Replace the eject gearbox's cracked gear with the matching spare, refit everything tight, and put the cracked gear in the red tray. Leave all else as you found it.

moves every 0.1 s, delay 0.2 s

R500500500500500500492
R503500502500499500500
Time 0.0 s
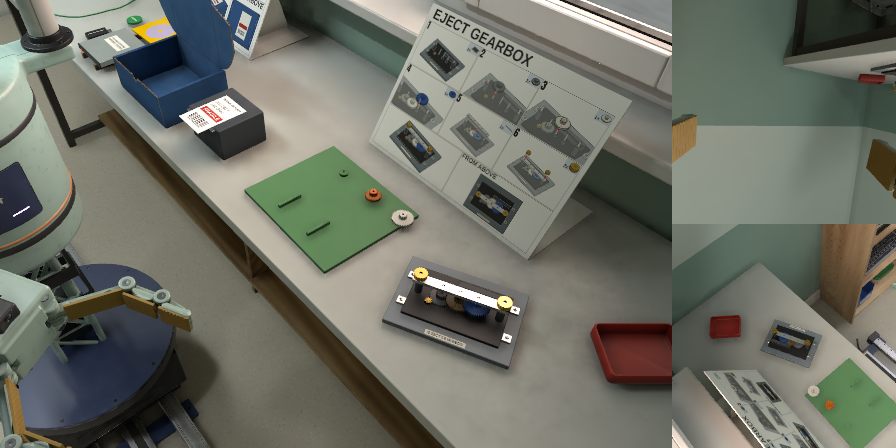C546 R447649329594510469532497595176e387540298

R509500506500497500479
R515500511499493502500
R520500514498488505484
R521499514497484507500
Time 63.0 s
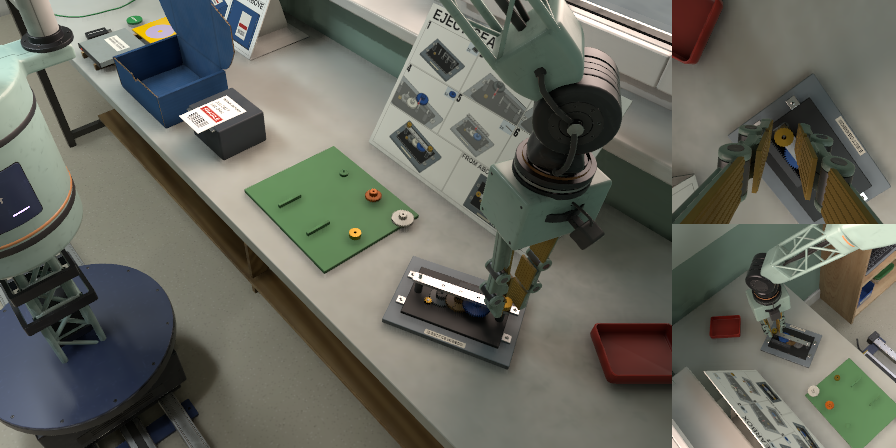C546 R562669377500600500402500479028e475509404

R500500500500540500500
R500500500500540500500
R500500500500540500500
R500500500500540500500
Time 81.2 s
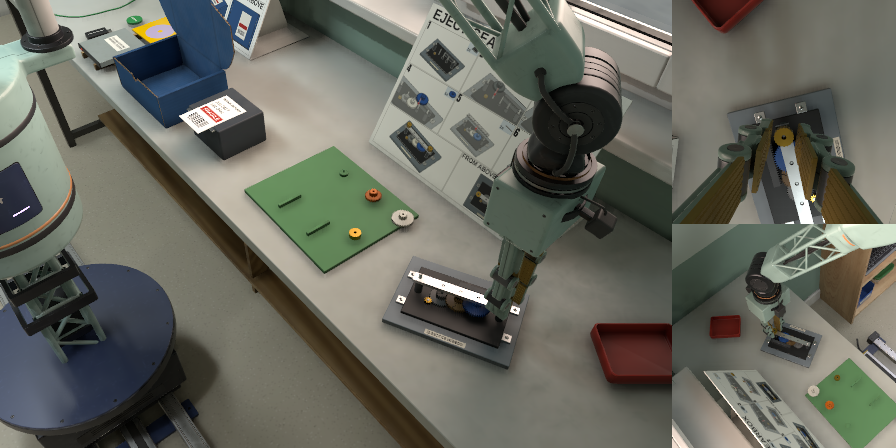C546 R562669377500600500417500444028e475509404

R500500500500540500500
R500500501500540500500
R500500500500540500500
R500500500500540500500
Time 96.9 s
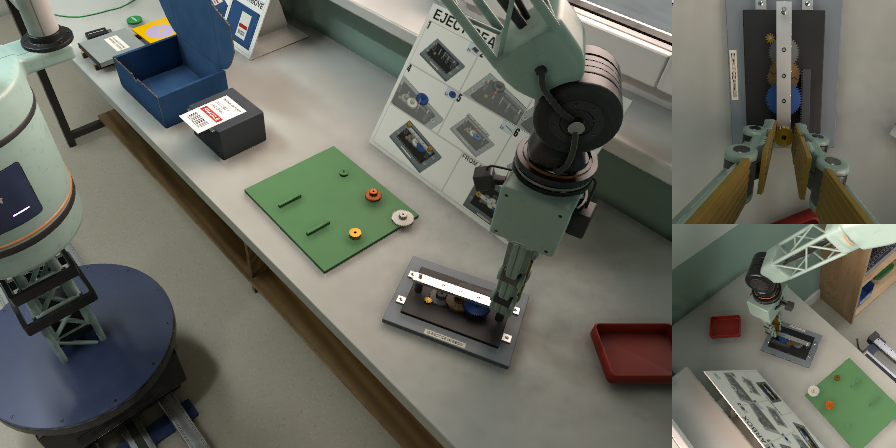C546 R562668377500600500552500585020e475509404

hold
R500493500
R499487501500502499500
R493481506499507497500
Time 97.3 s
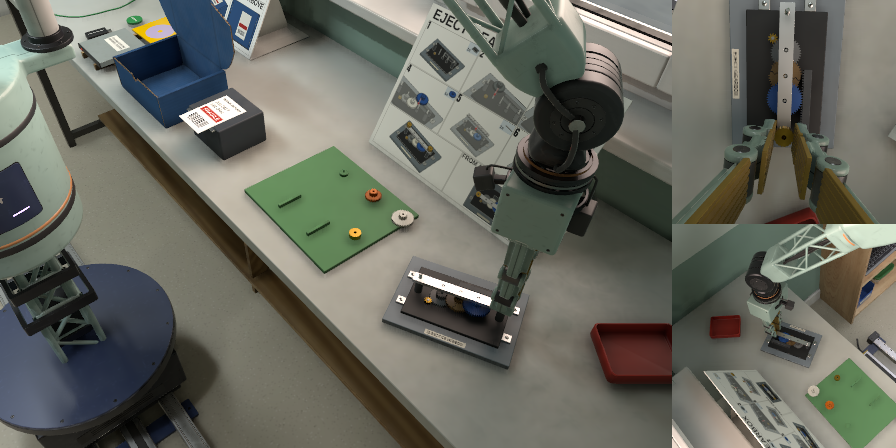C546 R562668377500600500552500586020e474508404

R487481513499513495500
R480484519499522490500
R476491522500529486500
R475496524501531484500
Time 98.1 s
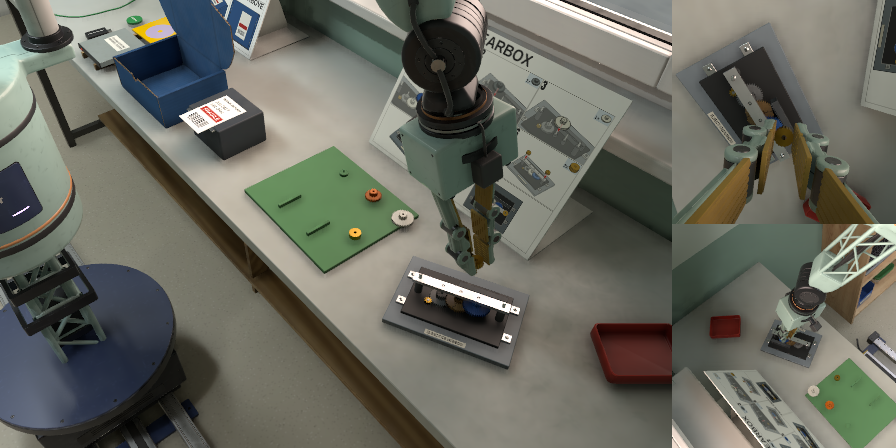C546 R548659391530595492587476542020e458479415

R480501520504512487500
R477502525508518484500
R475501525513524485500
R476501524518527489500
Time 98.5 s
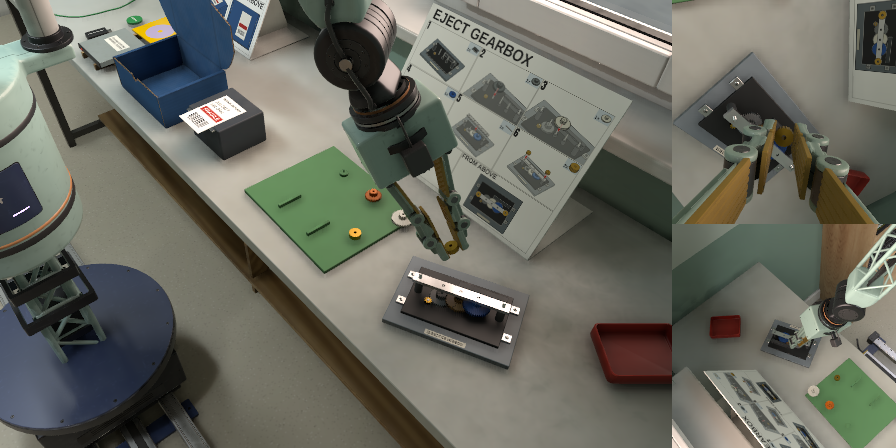C546 R539659399547587489586456526020e456476420

R478501524521528493500
R479501523522528496500
R479500523522528498500
R480500523522528500500
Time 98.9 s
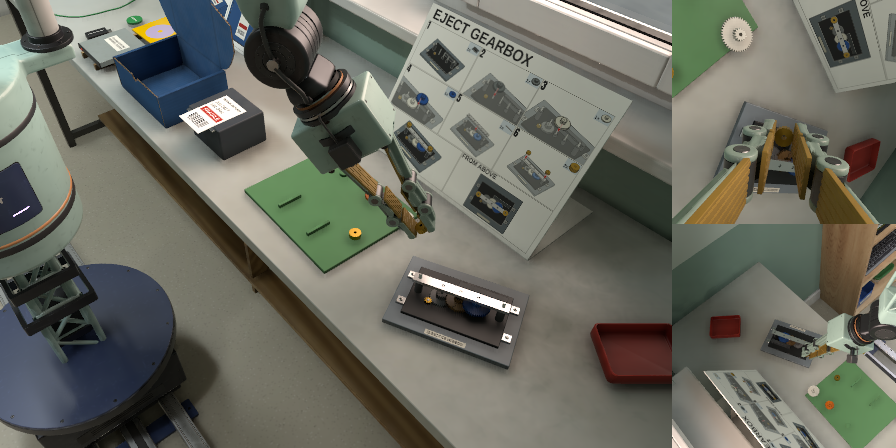C546 R528659410557581489578442476020e456475424

R480500523522529505500
R481500522521528510500
R481500523519526514500
R481501523515523517500
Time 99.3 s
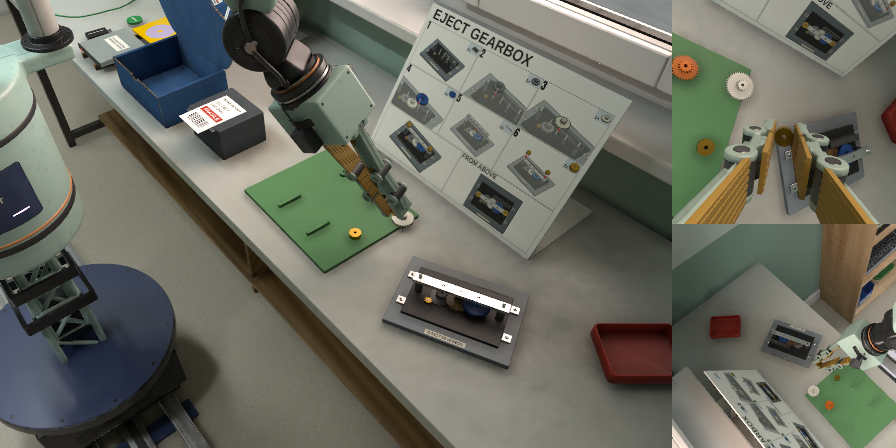C546 R519659420551585492557459429020e453470431

R482505523511516519500
R484510522507509519500
R488518517505507518500
R492523514504508517500
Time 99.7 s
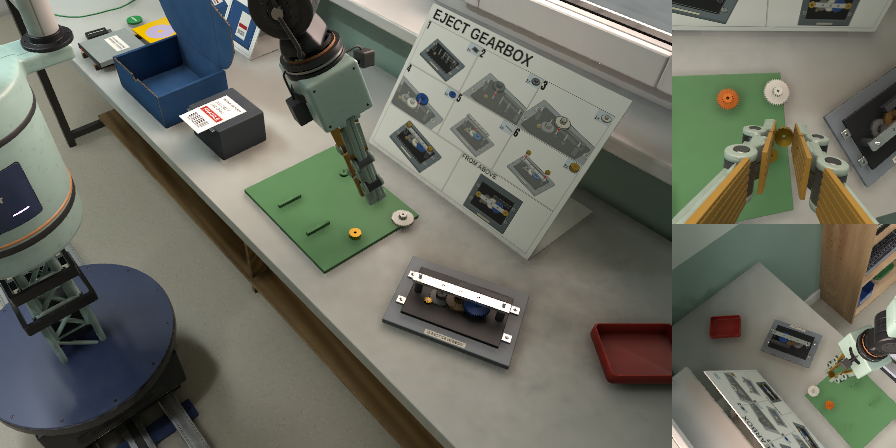C546 R511661429528596497538486409020e451468436

R495527510503511515500
R497528505502513512500
R499525503501509507500
R500520501501504502500
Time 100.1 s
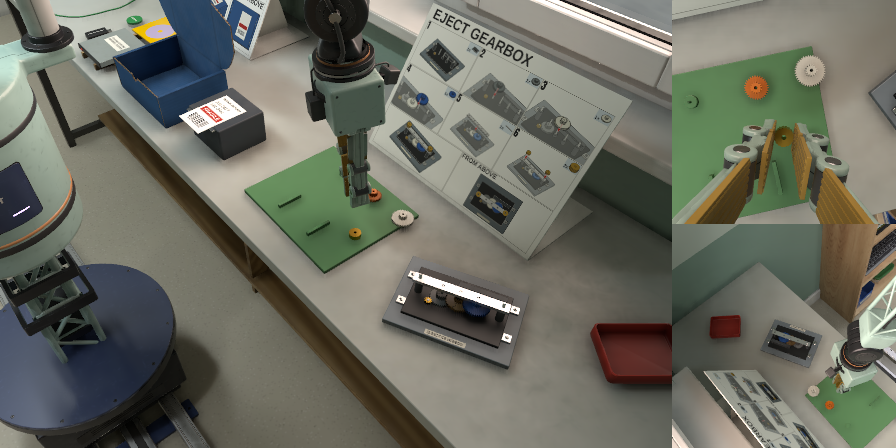C546 R507671434504600500526499403020e461479438

R500513500
R500509500500500499500
R499505500
R500503500
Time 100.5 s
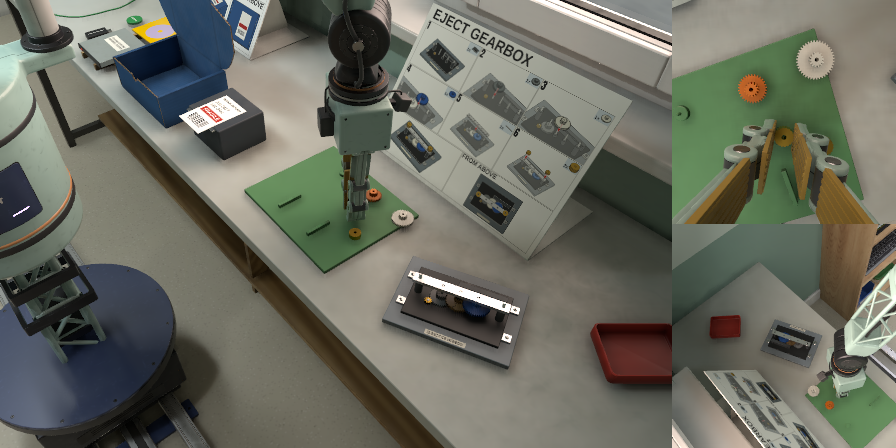C546 R507679435500600501520501402020e466484438

hold
hold
hold
R500501500500501500510
R500501500500501500509
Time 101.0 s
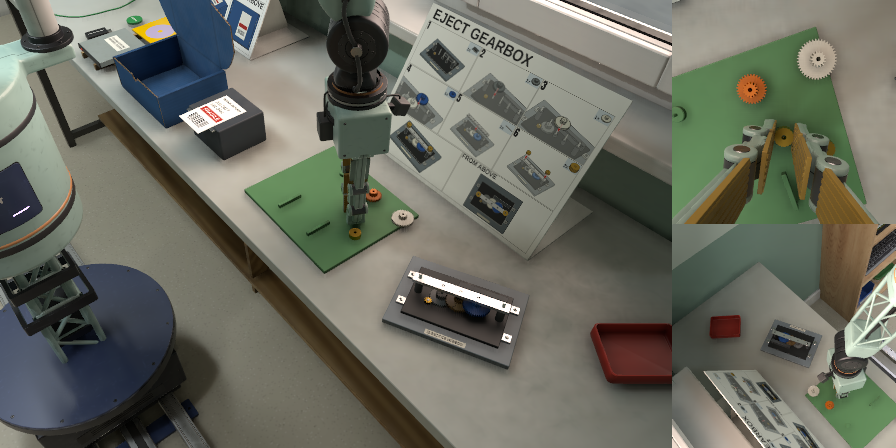C546 R507680435500600500520500402020e466485438

hold
hold
R500496500
R500490500
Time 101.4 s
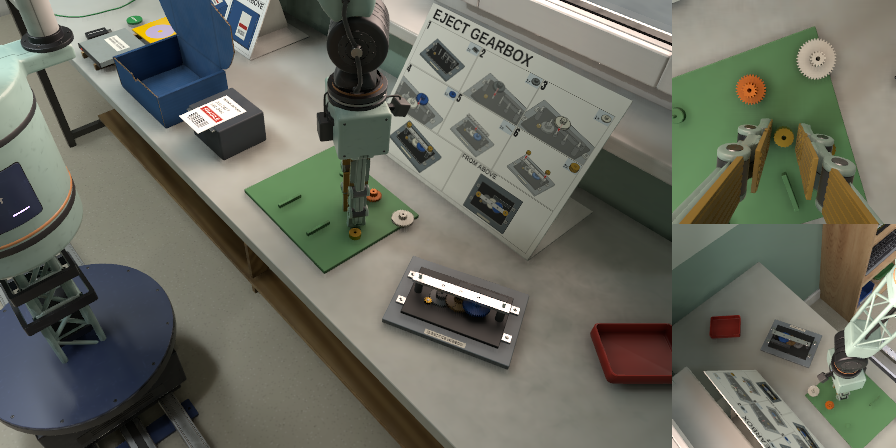C546 R507680435500600500519500402029e466485438

R500482499500500498500
R501474498500501495500
R501470497499503491500
R501472495499503487500
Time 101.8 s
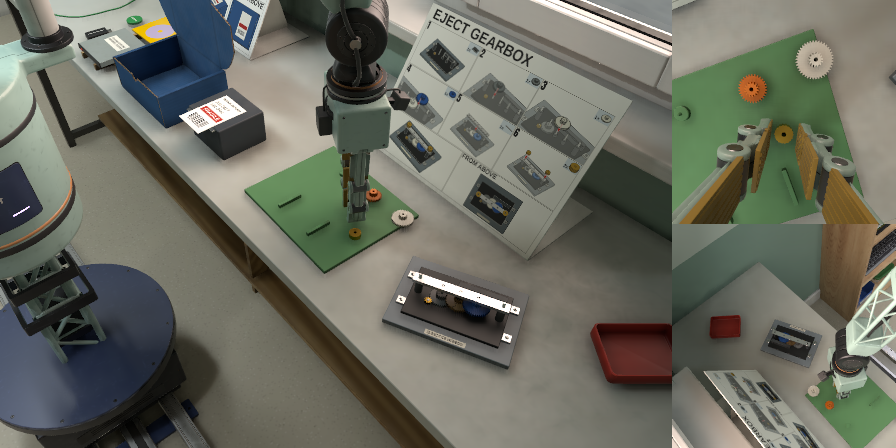C546 R507675435502600500519500402029e461478438

R503477491499503484500
R506480486499504483500
R510484484499505482500
R512490483499506482500
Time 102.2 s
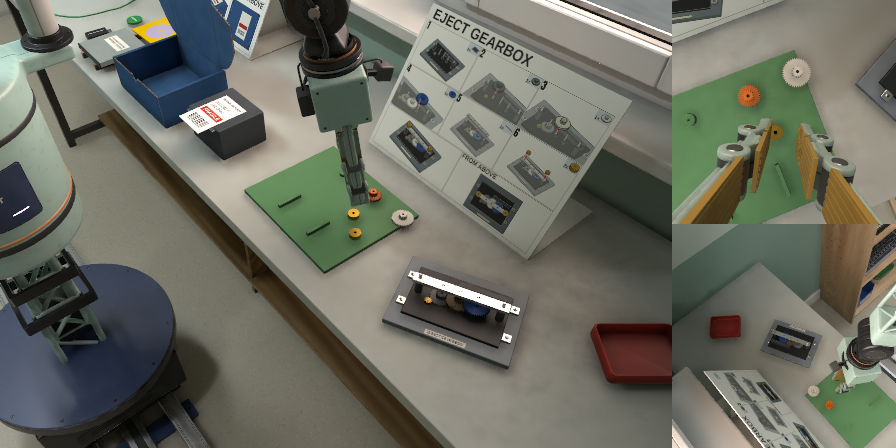C546 R508663431523597498513495401029e452468436

R513495480500507483500
R514500478500508484500
R517501475501510486497
R524502469503512489500
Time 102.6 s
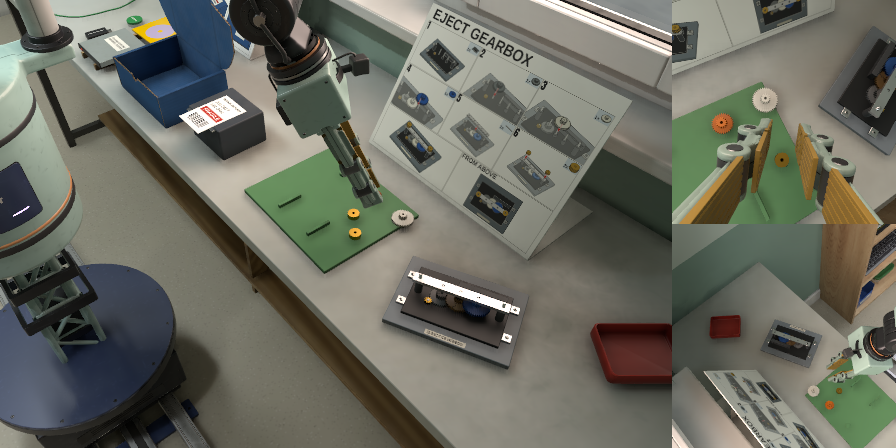C546 R514659424546588495502493400029e452469431

R528502464504513495500
R528500465505513503500
R526499470506511509500
R523498474505509514500
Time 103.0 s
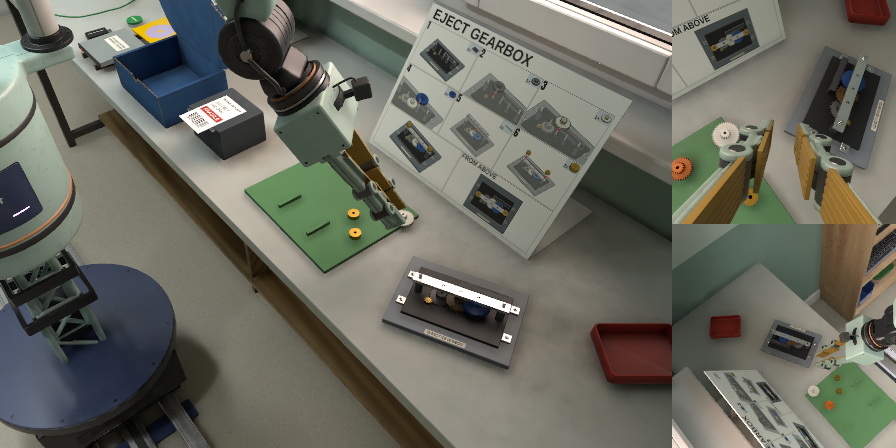C546 R524660410554583490484499401026e455473422

R520498477504506516500
R519498480504504516500
R518499480505504515500
R517500479504506514500
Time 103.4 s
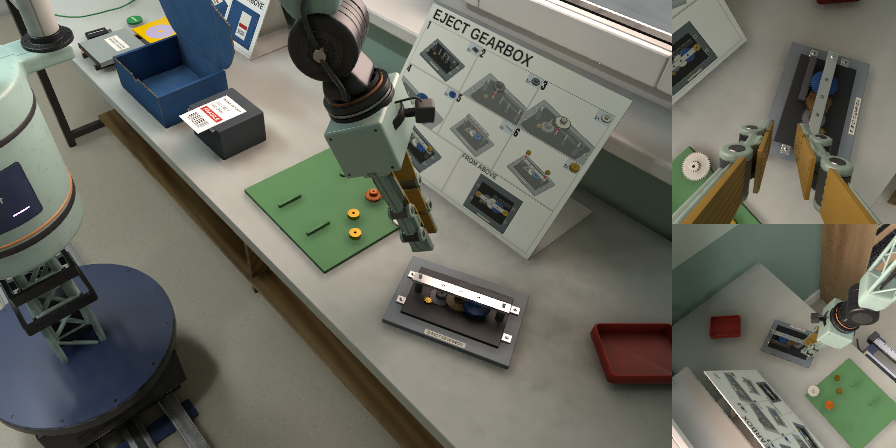C546 R534659399535593492472502404026e455475418

R517500480504506513500
R517503482504506513500
R516506481503506511500
R515510483502505509500
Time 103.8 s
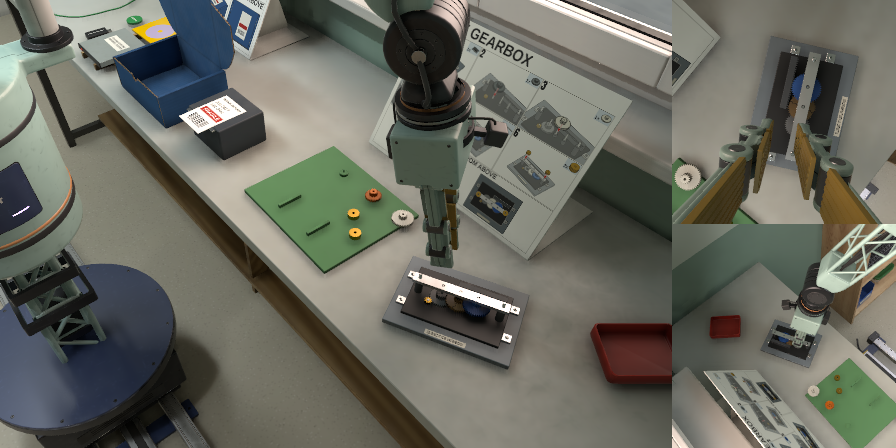C546 R541659391513599497464502407026e461484412

R511513487501503506500
R506513493500502502500
R502509498
R500505499
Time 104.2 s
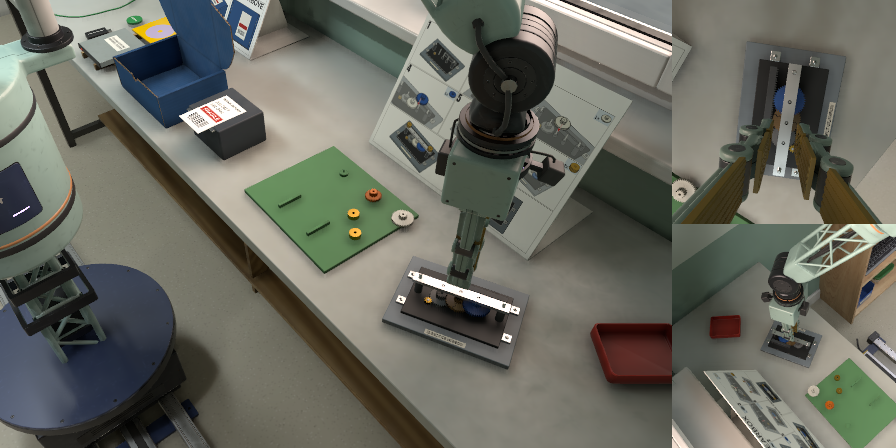C546 R547663384499600501458501409026e468495407

R500502500
R500501500
hold
hold
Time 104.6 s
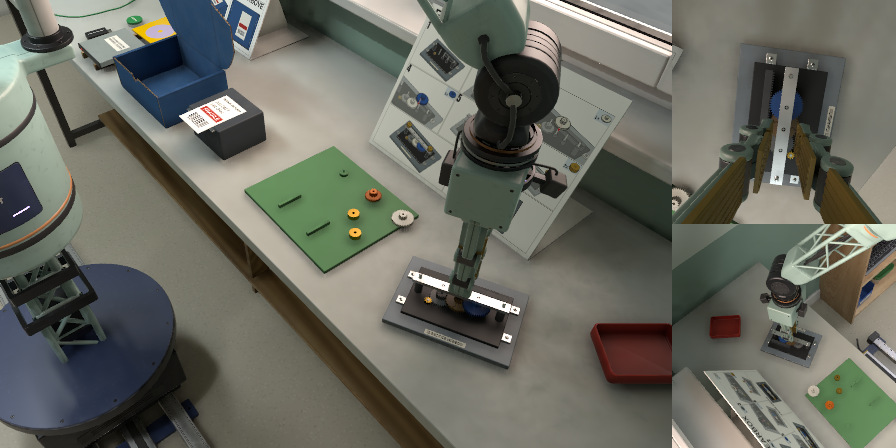C546 R547665384500600500458500409026e468496407

hold
R500503500
R500507500
R500510500
R500511500
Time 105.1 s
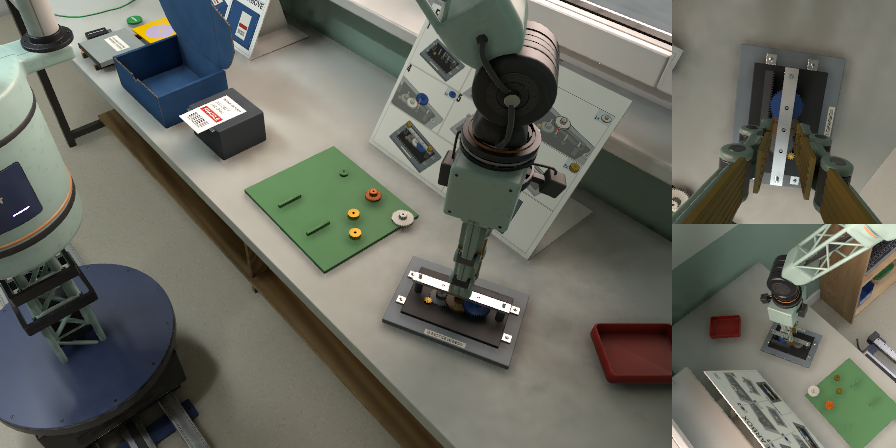C546 R547666384500600500458500409027e469497407

R500512500
R500512500
R500507500
hold
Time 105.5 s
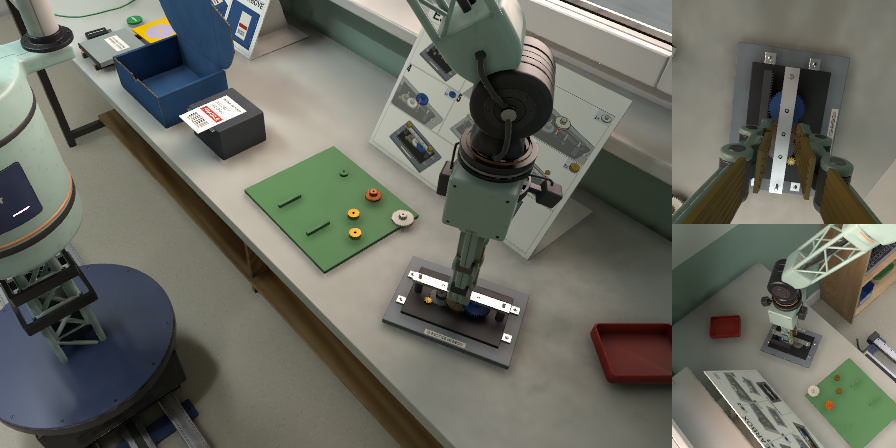C546 R547671384500600500458500409027e471500407

hold
R500500500500500500483
hold
hold
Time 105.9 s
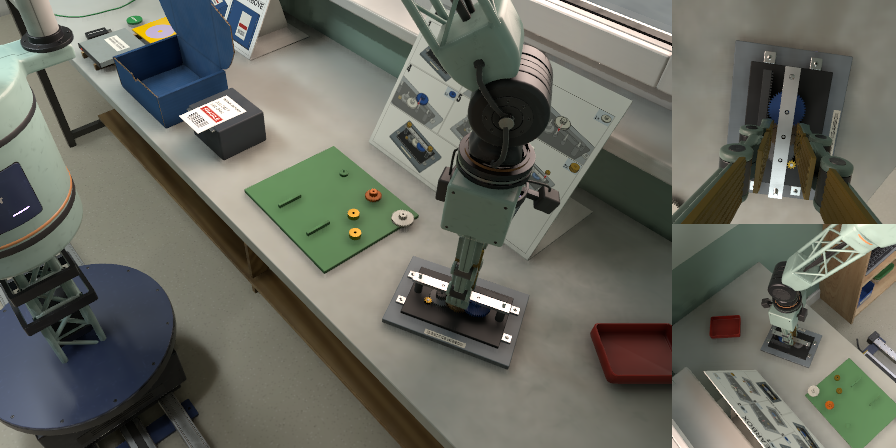C546 R547672384500600500458500409026e471500407

hold
hold
hold
hold
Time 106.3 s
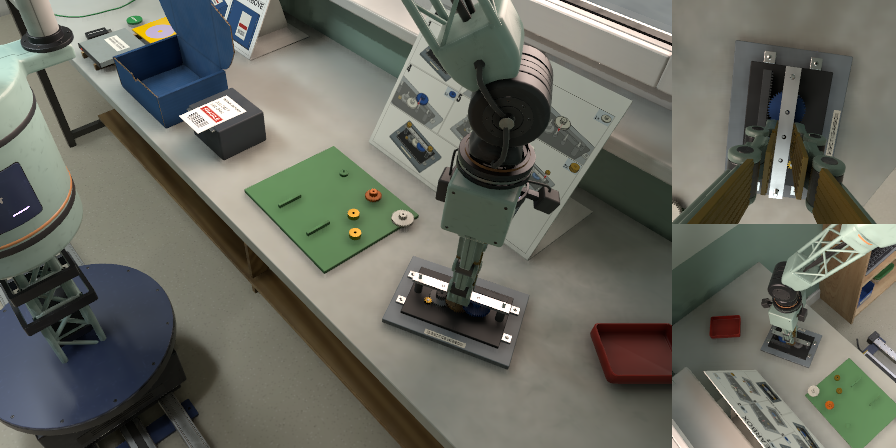C546 R547672384500600500458500409015e471500407

hold
R500495500
R500491500
R500488500
R500488500
R499484501500500499500
R497478502499501497500
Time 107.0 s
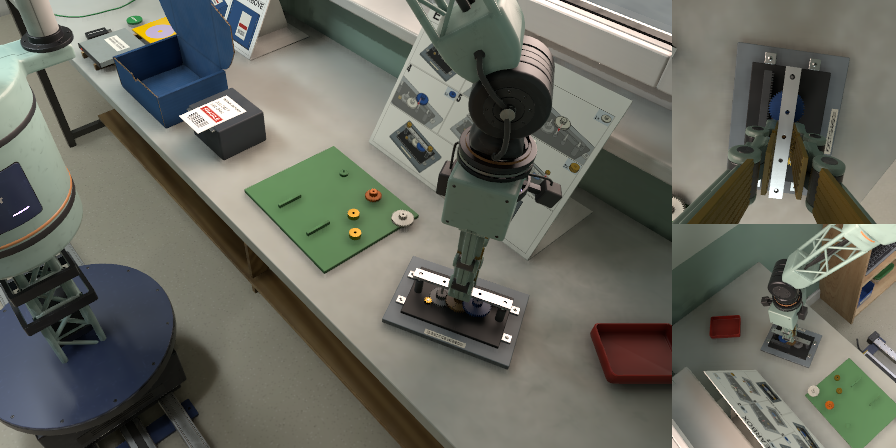C546 R547668384501600500458500409015e469497407

R493471504498503492500
R488467508496505487500
R482470513496506483500
R477477517497506482500
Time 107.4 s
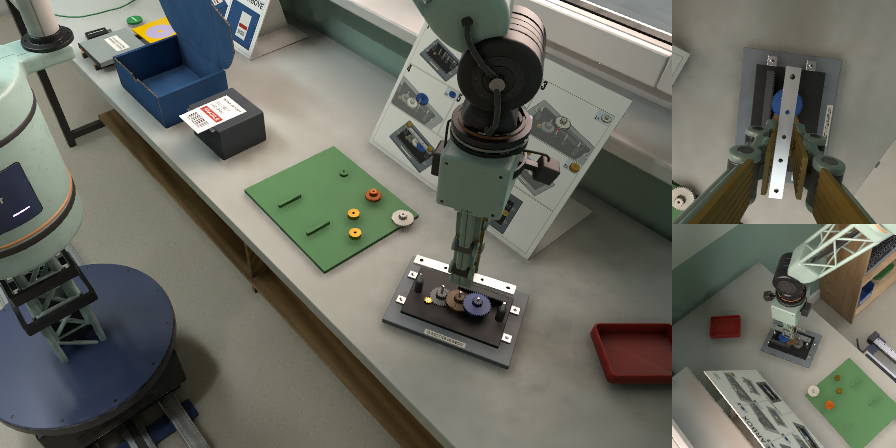C546 R545658385510600498455502411015e460483411

R474487520497504483500
R472493520497501484500
R472499521498501486500
R471501523499503486500
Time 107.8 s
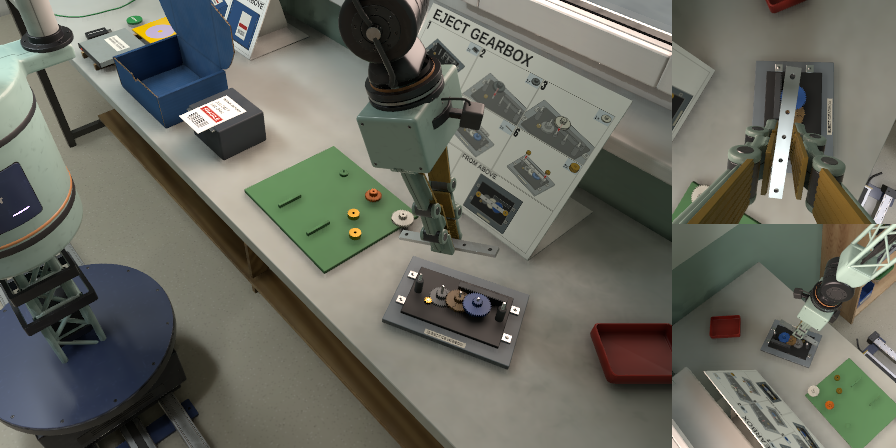C546 R535649393537593490450510414015e447467417

R467502529501504488500
R462502531504505491500
R460501532507506495500
R461501534508506499500
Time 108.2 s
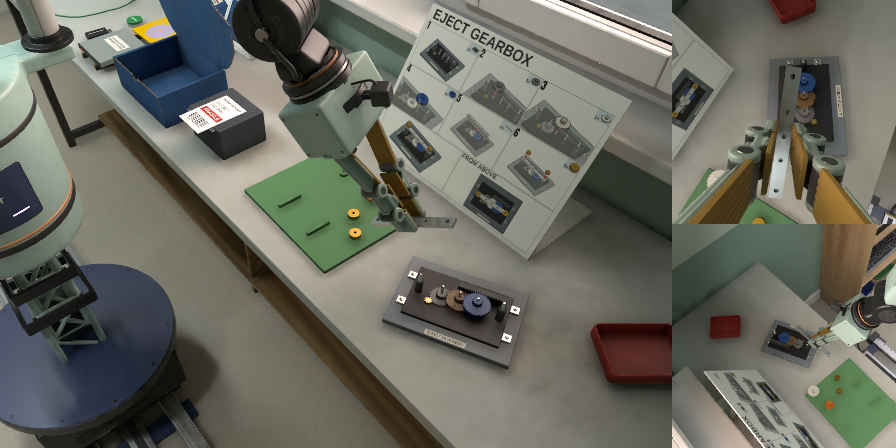C546 R521649404554583487449520416015e446465422

R461501534508506501500
R461501534508506501500
R463502533509506505500
R465502531509505511500
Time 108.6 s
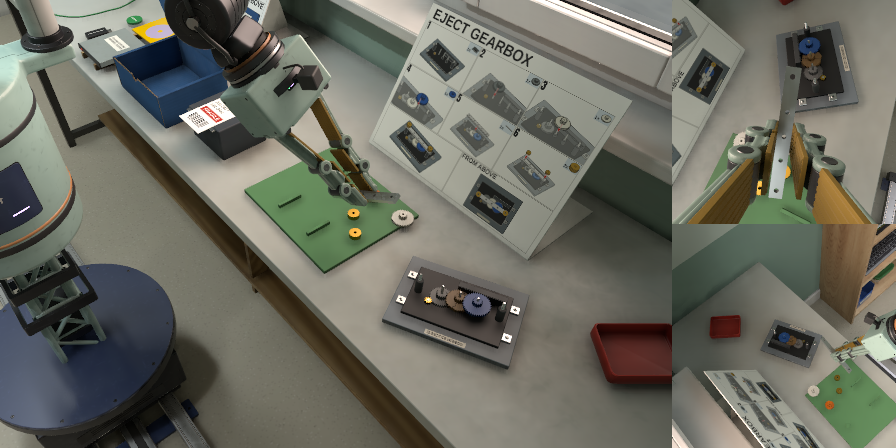C546 R503649418557582489442531425015e445462430

R470506527509504516500
R477513522508504519500
R485521516506504520500
R491525512505503520500
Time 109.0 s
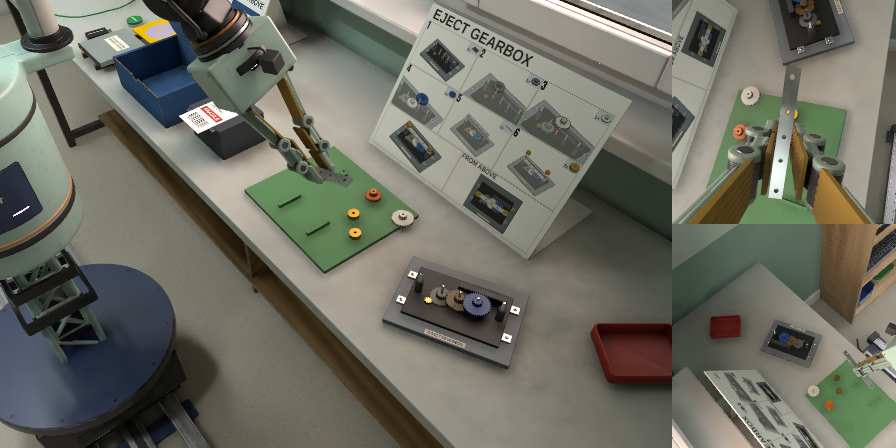C546 R488651430544590495431529433015e440457437

R495529509504502520500
R498532505502501519500
R500533503501501516500
R501532502501501512500
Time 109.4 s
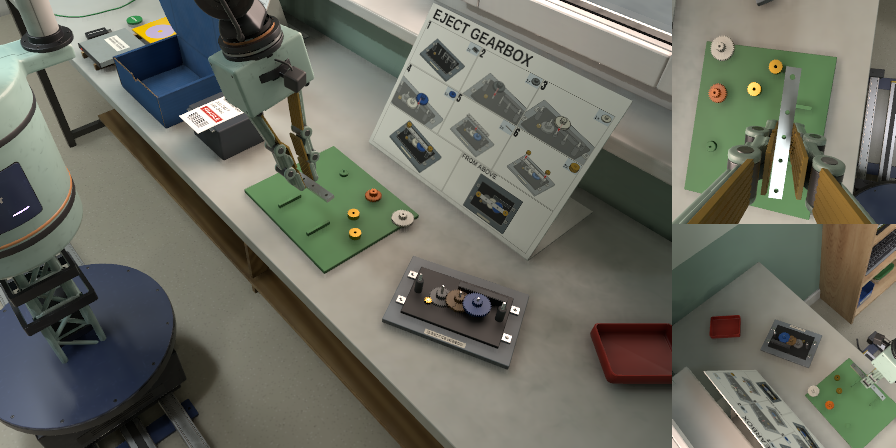C546 R484662435516599499422512438015e448465438

R501527501501500507500
R501520501501500503500
R500514501
R500509500
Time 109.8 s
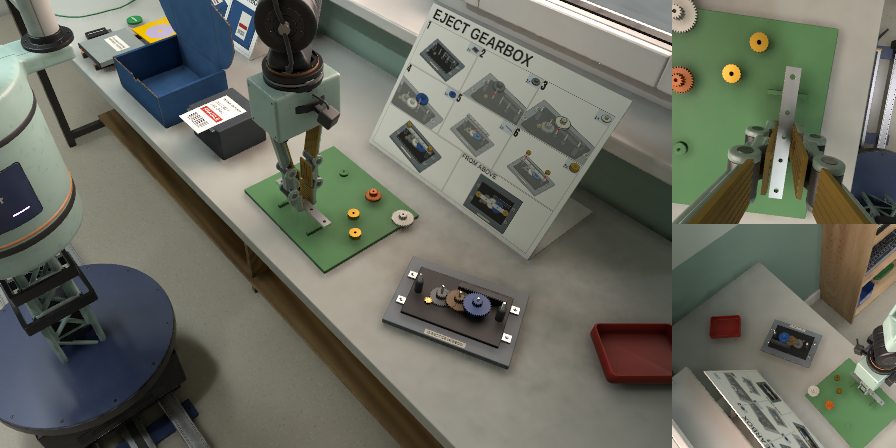C546 R484675436499600500421499438015e459476438

R500506500
R500503500
R500501500
R500500500
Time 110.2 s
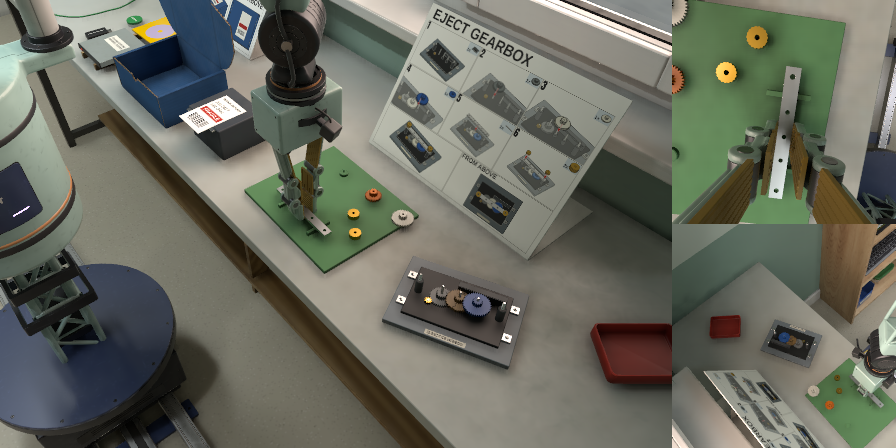C546 R484679436500600500421500439015e461479438

hold
hold
R500501500500500499511
hold
R500500500500500500500
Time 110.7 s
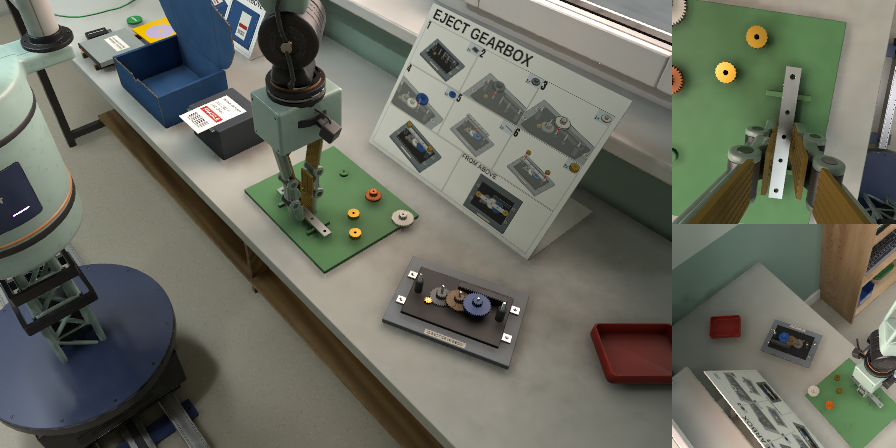C546 R484679436500600500421500439015e461479438

hold
hold
hold
R500499500
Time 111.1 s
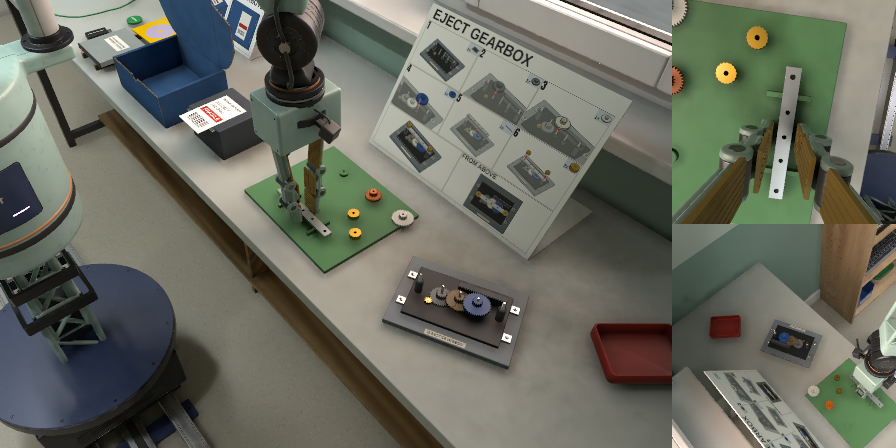C546 R484679436500600500421500439027e461479438

R500493500
R500486500
R500478499500500498500
R502473497499500494497
R504470495499499489500
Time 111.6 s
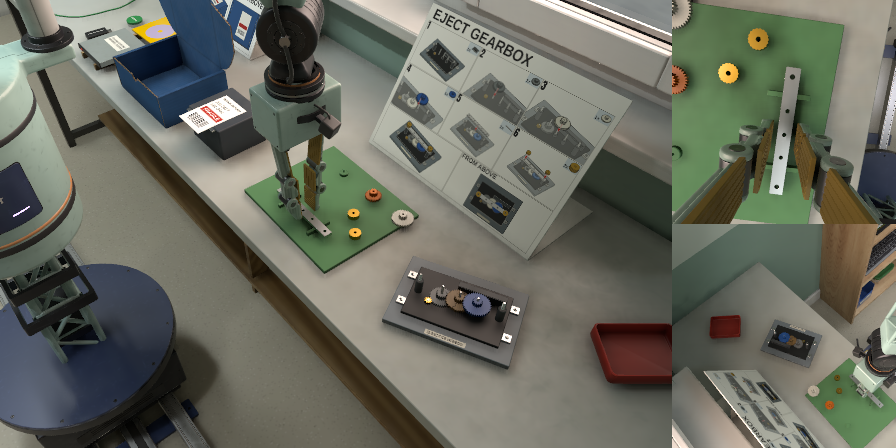C546 R484675436501600500421501439027e457474438

R508472492498499486500
R513477487498500484500
R517483484497499483500
R521491483496497482500
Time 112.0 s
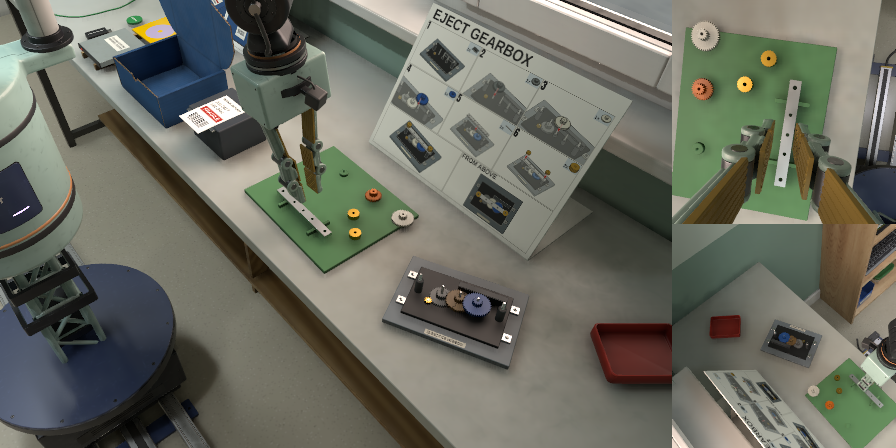C546 R487662433518598498423513438023e447463436

R523497481495496482497
R525501479493495482500
R528502477491495484500
R534502473490494490500
